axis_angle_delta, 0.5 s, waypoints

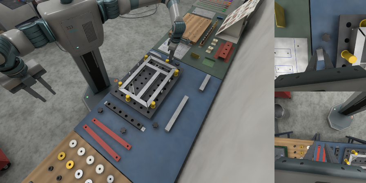R 425 -314 257, 0 0 -100, -24 97 0, 38. L 447 500 17, 0 0 -100, 43 -90 0, 24. Base. Camera 913 -157 755, -44 30 -85, 60 80 -2

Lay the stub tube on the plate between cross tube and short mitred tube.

left position: 0.1 -2.2 7.8; rotation: -0.01 0.00 1.00 11.4; gripper: 1.3
base: 0.0 0.0 0.0
